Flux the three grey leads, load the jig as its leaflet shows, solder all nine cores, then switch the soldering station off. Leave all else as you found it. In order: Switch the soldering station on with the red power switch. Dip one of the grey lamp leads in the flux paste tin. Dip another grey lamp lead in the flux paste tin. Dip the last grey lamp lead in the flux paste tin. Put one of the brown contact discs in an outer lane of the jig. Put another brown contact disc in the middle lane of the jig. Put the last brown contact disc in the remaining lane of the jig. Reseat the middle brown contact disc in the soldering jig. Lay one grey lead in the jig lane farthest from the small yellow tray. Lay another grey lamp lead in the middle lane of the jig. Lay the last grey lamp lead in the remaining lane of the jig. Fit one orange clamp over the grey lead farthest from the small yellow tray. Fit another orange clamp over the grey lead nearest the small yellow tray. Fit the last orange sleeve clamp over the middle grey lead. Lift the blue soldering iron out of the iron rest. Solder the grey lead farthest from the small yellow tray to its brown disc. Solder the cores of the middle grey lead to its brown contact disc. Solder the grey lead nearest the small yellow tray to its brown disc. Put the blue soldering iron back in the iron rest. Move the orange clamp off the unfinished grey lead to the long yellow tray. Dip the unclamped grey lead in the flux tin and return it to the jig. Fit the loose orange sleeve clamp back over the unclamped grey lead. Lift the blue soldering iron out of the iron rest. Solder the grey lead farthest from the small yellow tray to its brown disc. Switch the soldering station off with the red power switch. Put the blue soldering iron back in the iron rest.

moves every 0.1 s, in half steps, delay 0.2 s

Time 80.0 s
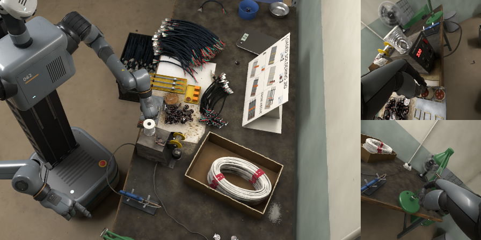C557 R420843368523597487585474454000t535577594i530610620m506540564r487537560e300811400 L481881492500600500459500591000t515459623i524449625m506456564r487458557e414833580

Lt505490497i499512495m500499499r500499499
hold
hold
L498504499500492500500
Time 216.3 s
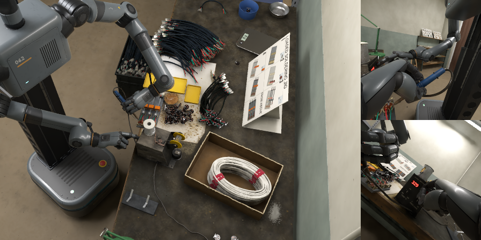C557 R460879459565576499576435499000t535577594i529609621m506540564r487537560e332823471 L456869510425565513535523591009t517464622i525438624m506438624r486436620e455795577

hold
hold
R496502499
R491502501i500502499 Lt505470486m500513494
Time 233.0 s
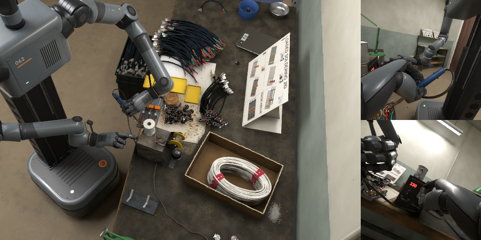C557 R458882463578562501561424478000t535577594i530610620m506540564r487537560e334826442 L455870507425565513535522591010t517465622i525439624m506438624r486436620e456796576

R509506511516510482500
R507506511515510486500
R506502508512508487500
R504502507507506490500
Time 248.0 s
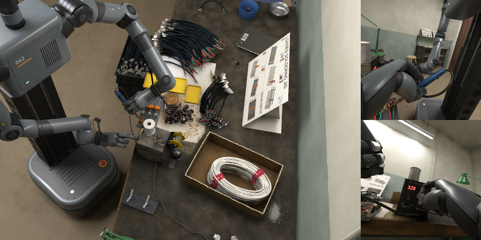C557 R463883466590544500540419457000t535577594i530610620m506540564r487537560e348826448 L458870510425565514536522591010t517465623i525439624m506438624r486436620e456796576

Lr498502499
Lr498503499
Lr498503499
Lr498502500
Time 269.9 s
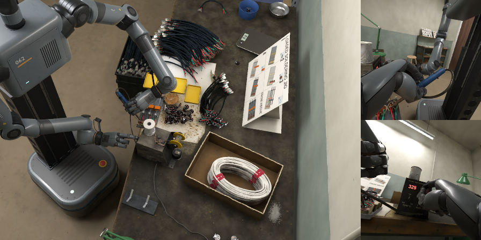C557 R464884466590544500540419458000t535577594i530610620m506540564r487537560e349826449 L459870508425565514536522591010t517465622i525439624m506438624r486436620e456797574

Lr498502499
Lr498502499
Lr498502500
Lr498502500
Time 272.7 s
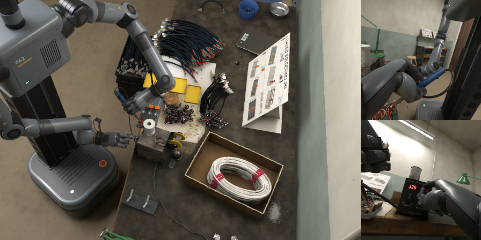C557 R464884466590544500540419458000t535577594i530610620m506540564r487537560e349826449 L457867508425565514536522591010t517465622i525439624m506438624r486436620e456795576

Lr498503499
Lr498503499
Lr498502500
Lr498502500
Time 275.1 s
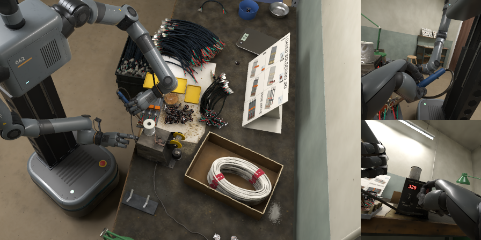C557 R464884466590544500540419458000t535577594i530610620m506540564r487537560e349826449 L460870509425565514536522591010t517465622i525439624m506438624r486436620e456797574

Lr498503499
Lr498502499
Lr498502500
Lr498502500
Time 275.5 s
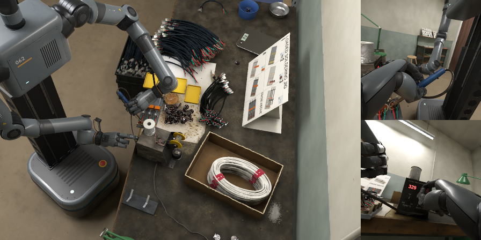C557 R464884466590544500540419458000t535577594i530610620m506540564r487537560e349826449 L460870509425565514536522591010t517465622i525439624m506438624r486436620e456797574

Lr498502500
Lr498503499
Lr498503499
L500498500r498503499
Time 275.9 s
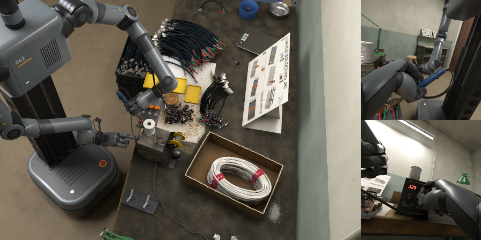C557 R464884466590544500540419458000t535577594i530610620m506540564r487537560e349826449 L460870509425565514536522591010t517465622i525439624m506438624r486436620e456797574

L499498498r498502500
L499498496r498502500
L499498496r498502500
L497500497r498503499
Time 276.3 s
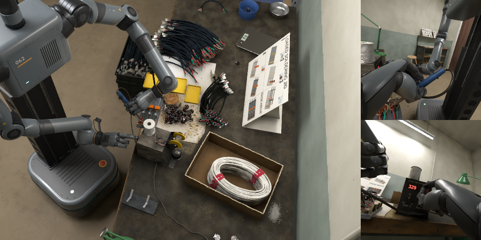C557 R464884466590544500540419458000t535577594i530610620m506540564r487537560e349826449 L460870508425565514536522591010t517465622i525439624m506438624r486436620e456797574

L496500499r498503499
L496500501r498503499
L498500501r498502500
Lr498502500
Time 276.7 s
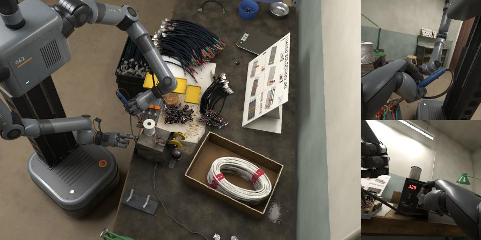C557 R464884466590544500540419458000t535577594i530610620m506540564r487537560e349826449 L459870508425565514536522591010t517465622i525439624m506438624r486436620e456797574

L499500502r498502499
Lr498503499
Lr498503499
Lr498502500
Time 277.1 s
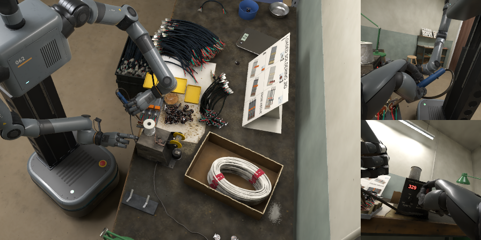C557 R464884466590544500540419458000t535577594i530610620m506540564r487537560e349826449 L459870508425565514536522591010t517465622i525439624m506438624r486436620e456797574

L500500500r498502500
Lr498502500
Lr498503499
Lr498503499
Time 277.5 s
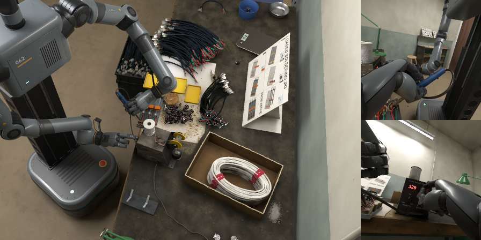C557 R464884466590544500540419458000t535577594i530610620m506540564r487537560e349826449 L459870508425565514536522591010t517465622i525439624m506438624r486436620e456797574

Lr498503499
Lr498502499
Lr498502500
Lr498502500
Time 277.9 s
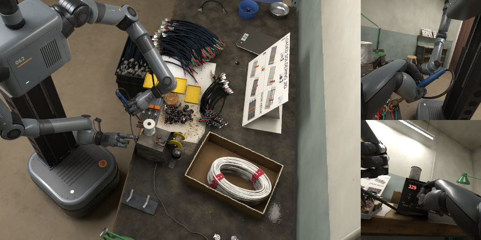C557 R464884466590544500540419458000t535577594i530610620m506540564r487537560e349826449 L459870508425565514536522591010t517465622i525439624m506438624r486436620e456797574

Lr498502500
Lr498503499
Lr498503499
Lr498503499
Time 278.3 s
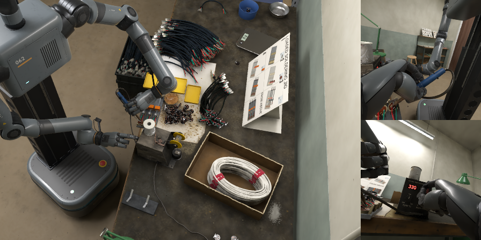C557 R464884466590544500540419458000t535577594i530610620m506540564r487537560e349826449 L459870508425565514536522591010t517465622i525439624m506438624r486436620e456797574

Lr498502500
Lr498502500
Lr498502499
Lr498503499
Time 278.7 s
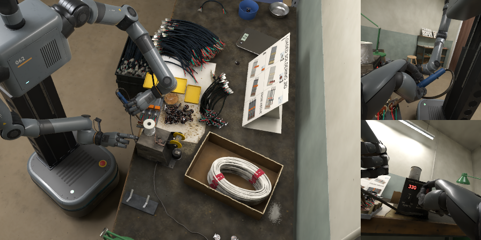C557 R464884466590544500540419458000t535577594i530610620m506540564r487537560e349826449 L459870508425565514536522591010t517465622i525439624m506438624r486436620e456797574

Lt504471487r498503499
Lr498502500
Lr498502500
Lr498502500
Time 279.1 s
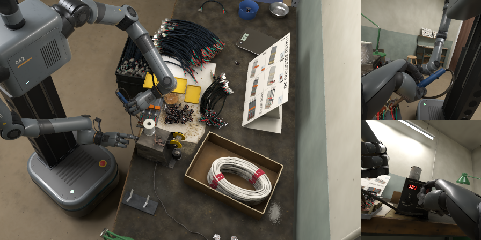C557 R464884466590544500540419458000t535577594i530610620m506540564r487537560e349826449 L459870508425565514536522591010t517465622i525439624m506438624r486436620e456797574

L500498500r498503499
L500494500t505470486r498503499
L498492499r498503499
L496492501r498502499
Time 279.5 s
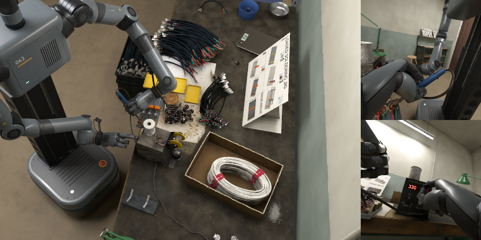C557 R464884466590544500540419458000t535577594i530610620m506540564r487537560e349826449 L459870508425565514536522591010t516465622i525439624m506438624r486436620e456797574

L493494502r498502500
L493498504r498502500
L494502505r498502500
L497506503r498503499
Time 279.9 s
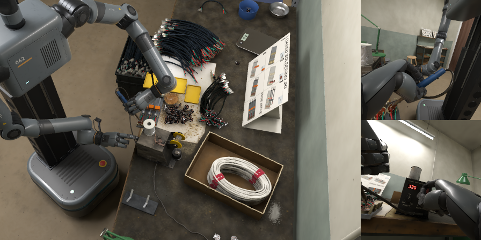C557 R464884466590544500540419458000t535577594i530610620m506540564r487537560e349826449 L458868508425565514536522591010t516465622i525439624m506438624r486436620e456796575

L499506502r498503499
L499504502r498503499
L502502501r498503499
L502502501r498503499
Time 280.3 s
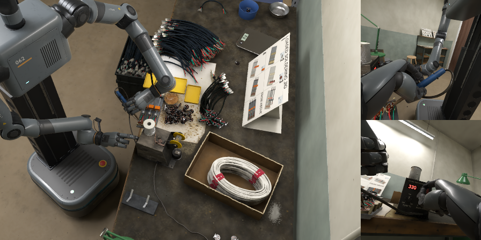C557 R464884466590544500540419458000t535577594i530610620m506540564r487537560e349826449 L457869509425565514536522591010t516465622i525439624m506438624r486436620e455796576

L504500501r498502499
Lr498502500
L502500499r498502500
L502500499r498502500
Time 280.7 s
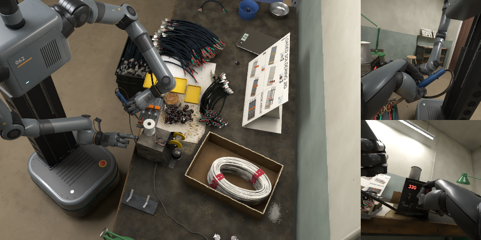C557 R464884466590544500540419458000t535577594i530610620m506540564r487537560e349826449 L458870509425565514536522591010t516465622i525439624m506438624r486436620e455797575

Lr498503499
Lr498503499
Lr498503499
Lr498503499
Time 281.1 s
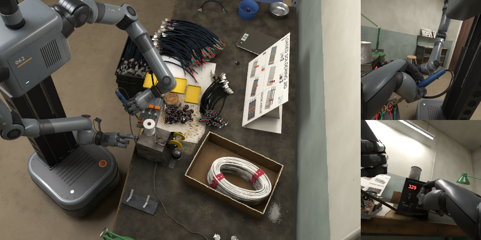C557 R464884466590544500540419458000t535577594i530610620m506540564r487537560e349826449 L458870509425565514536522591010t516465622i525439624m506438624r486436620e456797575

Lr498502499
L500498500r498502500
Lr498502500
Lr498502500
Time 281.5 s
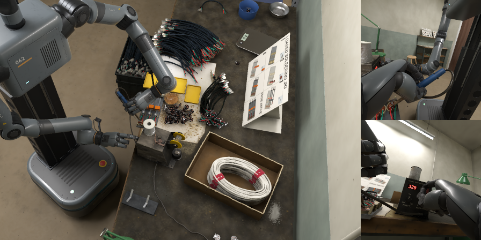C557 R464884466590544500540419458000t535577594i530610620m506540564r487537560e349826449 L458870509425565514536522591010t516465622i525439624m506438624r486436620e456797575

Lr498503499
Lr498503499
Lr498503499
Lt506470486r498502499
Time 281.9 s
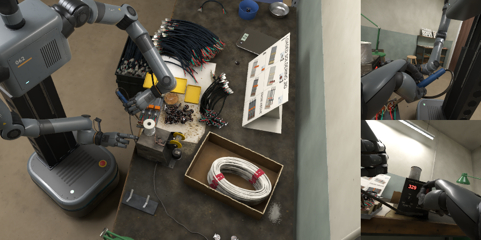C557 R464884466590544500540419458000t535577594i530610620m506540564r487537560e349826449 L458870509425565514536522591010t516465622i525439624m506438624r486436620e456797575

Lr498502499
Lr498502500
Lr498502500
Lr498502500
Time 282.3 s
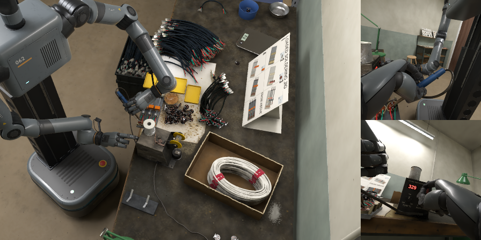C557 R464884466590544500540419458000t535577594i530610620m506540564r487537560e349826449 L458870509425565514536522591010t517465622i525439624m506438624r486436619e456797575

Lr498503499
Lr498503499
L502500501r498503499
R504500499 Lt505470486r498502500
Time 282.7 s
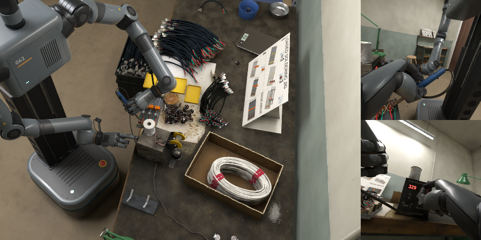C557 R464884466590544500540419458000t535577594i530610620m506540564r487537560e349826449 L458870509425565514536522591010t517465622i525439624m506438624r486436620e456797575

R512500495 Lr498502500
R512500495 Lr498502500
Lm500511495r498503499
Lr498503499
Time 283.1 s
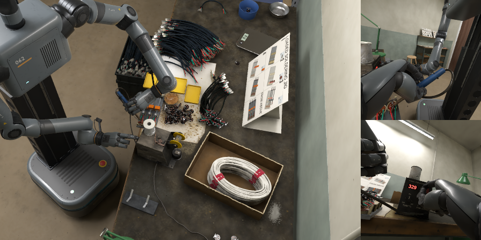C557 R465884466590544500540419458000t535577594i530610620m506540564r487537560e350826449 L458870509425565514536522591010t517465622i525439624m506438624r486436620e456797575

Lr498503499
Ri500501500 Lr498503499
Lr498502499
R502500499 Lr498502499
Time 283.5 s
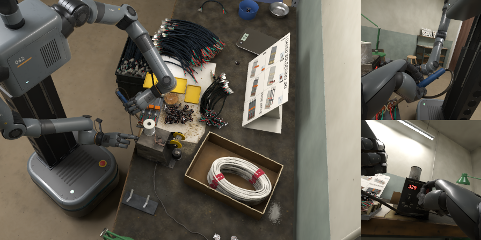C557 R465884466590543500539418458000t535577594i529609621m506540564r487537560e351826449 L458870509425565514536522591010t517465622i525439624m506438624r486436620e456797575

R495502503i500502500 Lr498502500
R491502503 Lr498502500
Ri500502499 Lr498502500
Ri500499500 Lr498503499
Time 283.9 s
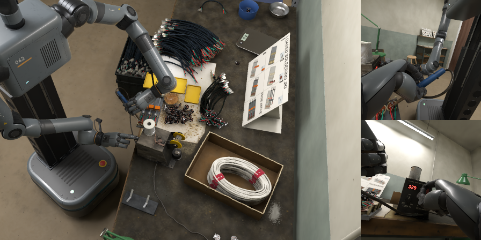C557 R464884466590544500540418458000t535577594i530610621m506540564r487537560e350826449 L458870509425565514536522591010t517465622i525439624m506438624r486436620e456797575

Lr498503499
Lr498503499
Lr498502499
Lr498502500
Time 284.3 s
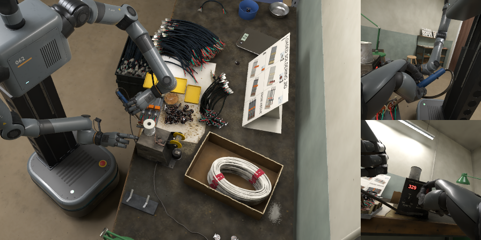C557 R464884466590544500540419458000t535577594i530610621m506540564r487537560e349826449 L458870509425565514536522591010t517465622i525439624m506438624r486436620e456797575

Lr498502500
Lr498502500
Lr498503499
L498500499r498503499
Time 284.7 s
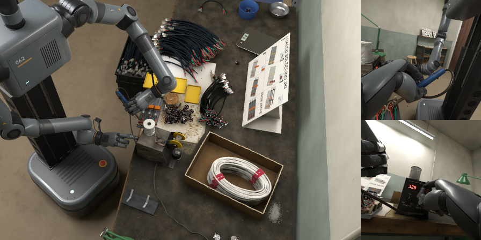C557 R463884466590544500540419458000t535577594i530610621m506540564r487537560e349826449 L458870509425565514536522591010t517465622i525439624m506438624r486436620e456797575

L496498501r498503499
L494496500r498502499
L494496500r498502499
L494494498r498502500
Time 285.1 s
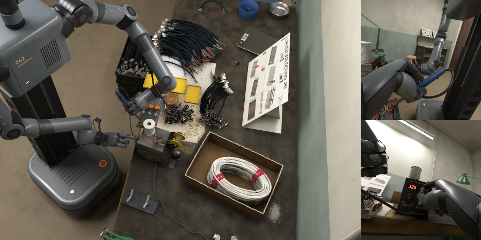C557 R463884466590544500540419458000t535577594i530610621m506540564r487537560e349826449 L458870509425565514536522591010t517465622i525439624m506438624r486436620e455796575

L492490500r498502500
L492490500r498502500
L492494500r498503499
L494496498r498503499
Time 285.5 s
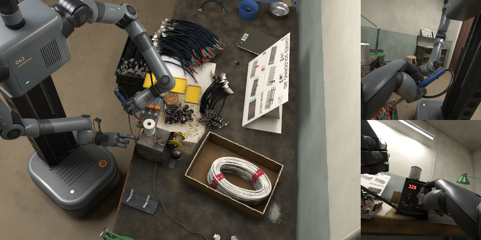C557 R463884466590544500540419458000t535577594i530610621m506540564r487537560e349826449 L457868508425565514536522590010t517465622i525439624m506438624r486436620e455796576

Lr498503499
Lr498502500
Lr498502500
Lr498502499
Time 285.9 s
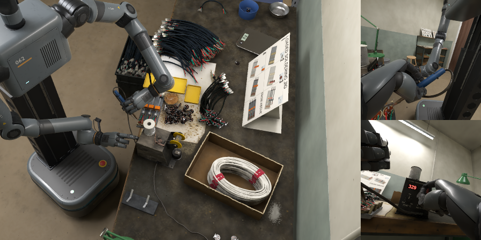C557 R463884466590544500540419458000t535577594i530610621m506540564r487537560e349826449 L455867508425565514536522591010t517465622i525439624m506438624r486436620e455795577

Lr498503499
Lr498503499
Lr498502500
Lr498502500
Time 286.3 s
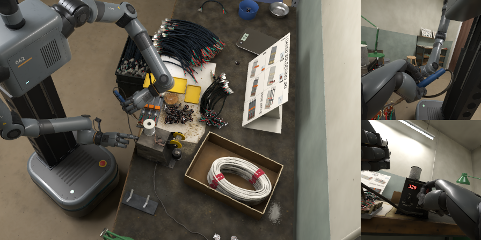C557 R463884466590544500540419458000t535577594i530610621m506540564r487537560e349826449 L455867508425565514536522591010t517465622i525439624m506438624r486436620e455795577

Lr498502499
Lr498503499
Lr498503499
Lr498502500
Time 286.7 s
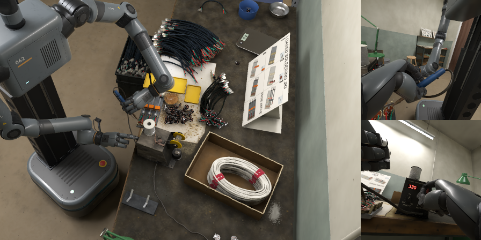C557 R463884466590544500540419458000t535577594i530610621m506540564r487537560e349826449 L455868508425565514536522591010t517465622i525439624m506438624r486436620e455795577

L495500503r498502500
L489502507r498502500e500492506
L487504509r498503499
L491506508r498503499
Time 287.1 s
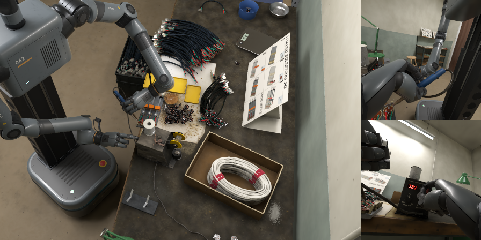C557 R464884466590544500540419458000t535577594i530610621m506540564r487537560e349826449 L455868508425565514536522591010t517465622i525439624m506438624r486436620e455795577

L494506505r498503499
L498506501r498503499
L500504500r498502499
L504502501r498502499
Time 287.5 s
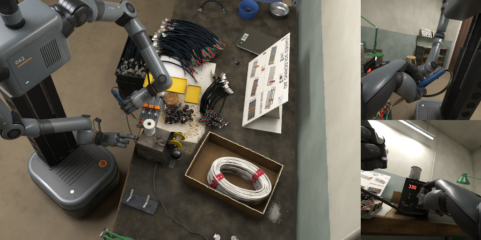C557 R463884466590544500540419458000t535577594i530610621m506540564r487537560e349826449 L453869510425565514536522591010t516465622i525439624m506438624r486436620e454795578

L504500501r498502500
L504500499r498502500
Lr498502500
L502500499r498503499
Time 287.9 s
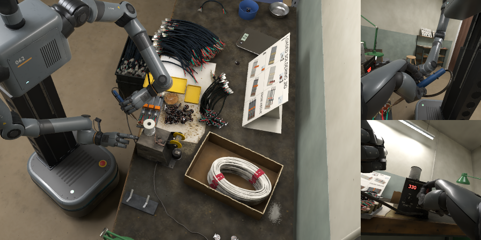C557 R464884466590544500540419458000t535577594i530610621m506540564r487537560e349826449 L454869510425565514536522591010t516465622i525439624m506438624r486436620e454795577

L504498499r498503499
L504498499r498503499
Lr498502500
Lr498502500
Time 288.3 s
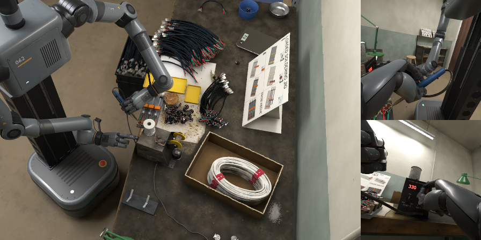C557 R463884466590544500540419458000t535577594i530610621m506540564r487537560e349826449 L454869510425565514536522591010t517465622i525439624m506438624r486436620e455795577

Lr498502500
L498500501r498503499
L496496499r498503499
L497494497r498503499
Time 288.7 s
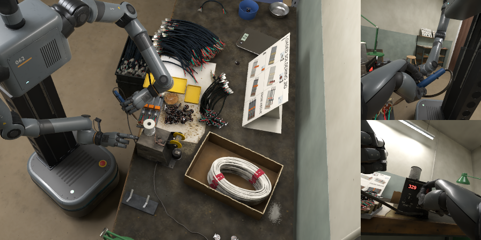C557 R463884466590544500540419458000t535577594i530610621m506540564r487537560e349826449 L455869509425565514536522591010t516465622i525439624m506438624r486436620e455795577

L498492493r498503499
L500490492r498502499
L502492492r498502499
Lr498502500
